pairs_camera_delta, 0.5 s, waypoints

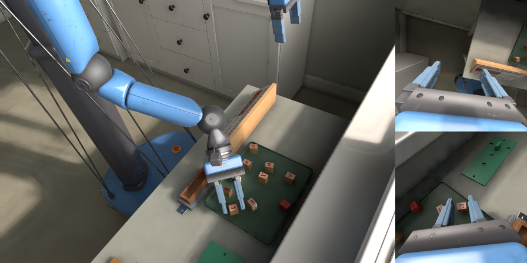R 88 187 747, 24 97 -2, -97 24 0, 34. L 266 -303 874, 29 68 67, -57 69 -46, 94. Base. Camera 737, -16 -64 -75

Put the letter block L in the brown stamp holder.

R: position x=+0 y=+1 z=+1 grip=-34 | L: position x=+0 y=+0 z=+0 | base forward=+0 left=+0 turn_left=+0.0
